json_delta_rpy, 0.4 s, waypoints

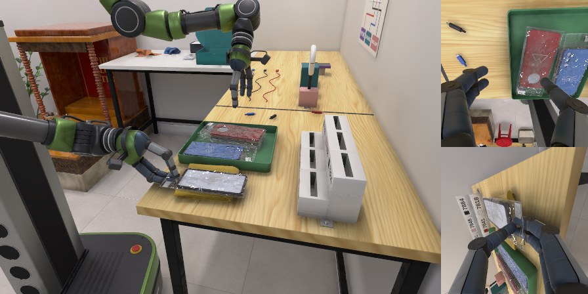R 427 -159 829, 79 -20 -58, -56 14 -81, 0, tips 0 -5 144, 12 7 147, -12 7 147. L 599 123 924, 0 0 -100, -34 -94 0, 87, tips 0 53 145, 12 -52 147, -12 -52 147. Base. Camera 568 -723 1203, -4 88 -47, 100 2 -4

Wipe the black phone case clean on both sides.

{"right": {"position": {"x": 1.9, "y": 34.1, "z": -4.2}, "rotation": {"roll": 0.1, "pitch": 0.6, "yaw": -0.1}, "thumb": {"thumb_x": 0.0, "thumb_y": 25.0, "thumb_z": -17.0}, "index": {"index_x": 0.0, "index_y": -23.0, "index_z": -14.0}, "middle": {"middle_x": 0.0, "middle_y": -23.0, "middle_z": -14.0}}, "left": {"position": {"x": -0.4, "y": -0.6, "z": 0.3}, "thumb": {"thumb_x": 0.0, "thumb_y": 0.3, "thumb_z": 0.0}, "index": {"index_x": 0.0, "index_y": -0.4, "index_z": 0.1}, "middle": {"middle_x": 0.0, "middle_y": -0.4, "middle_z": 0.0}}, "base": {"forward": 0.2, "left": 0.0, "turn_left": 0.0}}
